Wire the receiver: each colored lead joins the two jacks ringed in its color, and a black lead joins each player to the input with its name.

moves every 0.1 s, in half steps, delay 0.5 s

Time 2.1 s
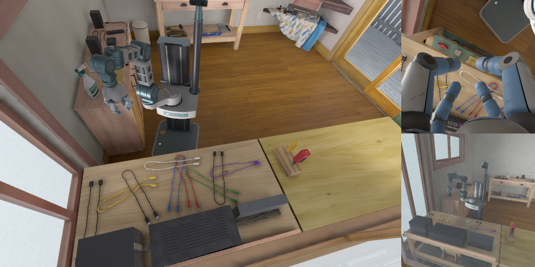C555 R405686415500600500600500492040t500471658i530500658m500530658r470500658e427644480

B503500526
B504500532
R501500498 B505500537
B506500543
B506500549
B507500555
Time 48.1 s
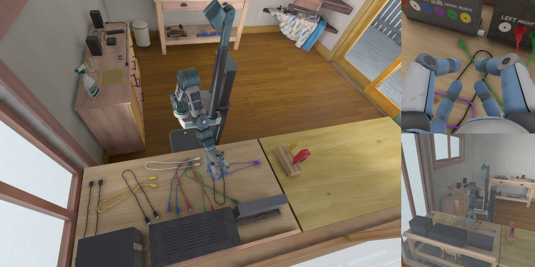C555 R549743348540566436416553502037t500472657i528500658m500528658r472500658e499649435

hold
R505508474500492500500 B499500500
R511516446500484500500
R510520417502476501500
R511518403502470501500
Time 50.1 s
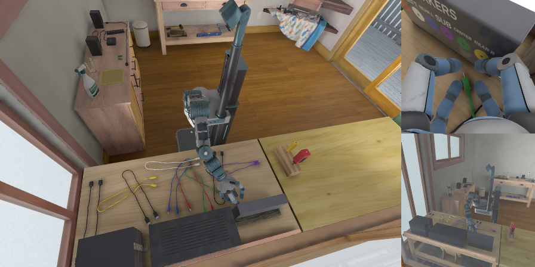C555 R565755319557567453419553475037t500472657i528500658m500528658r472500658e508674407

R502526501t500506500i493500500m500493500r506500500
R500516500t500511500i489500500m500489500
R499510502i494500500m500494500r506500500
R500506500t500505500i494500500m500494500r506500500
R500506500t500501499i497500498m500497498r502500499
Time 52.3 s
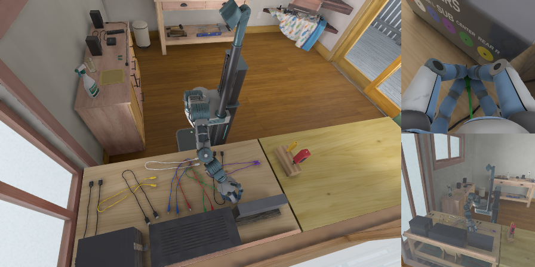C555 R565756319557572459418549472013t500486656i512500655m500518657r481500657e509676405

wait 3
R490480520500508500500
R480460543500516500500
R469452570500526500500
R462462586500534500500
R457476596502538501500
R456482594502538501500
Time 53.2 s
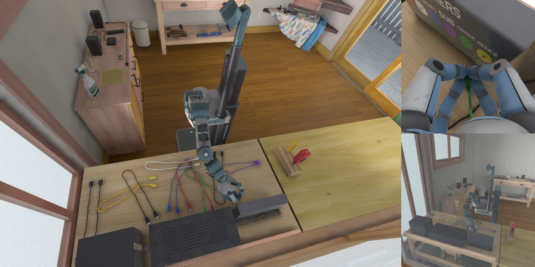C555 R565755319557572459418549472013t500486656i512500655m500518657r481500657e509676405

R464484581502532501500
R472484559500524500500
R485490533500514500500
hold
hold
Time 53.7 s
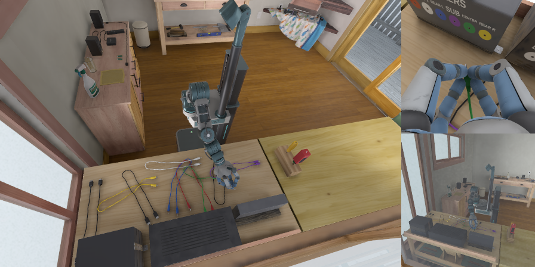C555 R555745339544571445413550496013t500486656i512500655m500518657r481500657e506653430

hold
hold
hold
B499500500
B497500500
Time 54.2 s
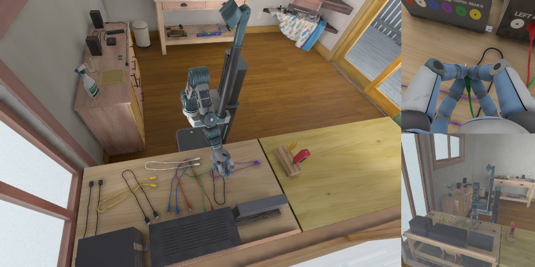C555 R550743349536571439414550508013t500486656i512500655m500518657r481500657e506649439

B495500500
B494500501
B493500501
B492500500
B491500500
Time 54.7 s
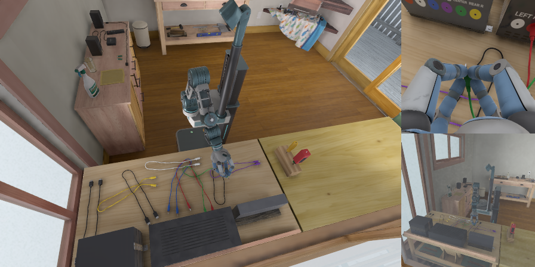C555 R550743349535571439414550508013t500486656i512500655m500518657r481500657e506649438

B490500500
B490500501
B490500501
B490500500
B490500500
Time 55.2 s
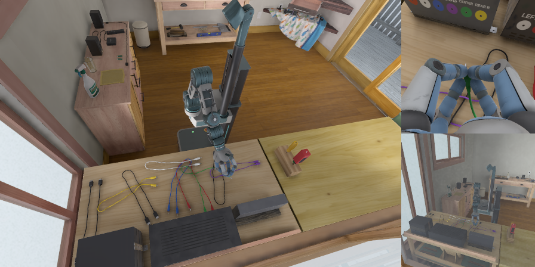C555 R554743350535571440414550508013t500486656i512500655m500518657r481500657e510649439

B491500500
B492500500
B493500500
B494500500
B496500500
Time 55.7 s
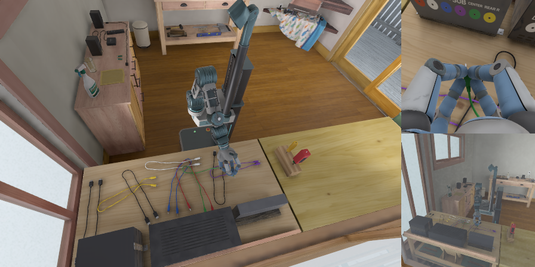C555 R560743351536571440414550508013t500486656i512500655m500518657r481500657e515649440

B497500500
hold
hold
B498500501
B496500501
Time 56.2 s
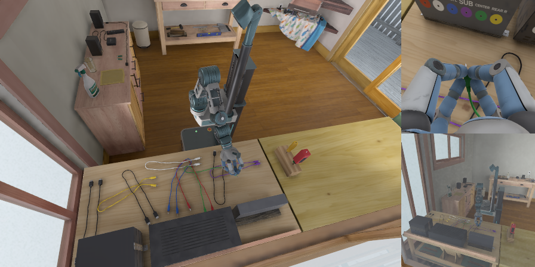C555 R564743352536571440414550508013t500486656i512500655m500518657r481500657e519649441

B494500500
B493500500
B492500500
B491500500
B490500500
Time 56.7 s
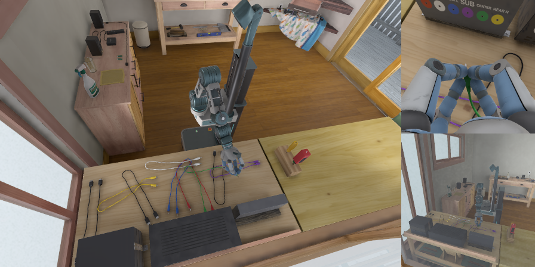C555 R565743352536571440414550508013t500486656i512500655m500518657r481500657e521649442

B490500501
B490500501
B491500501
B492500500
B493500500
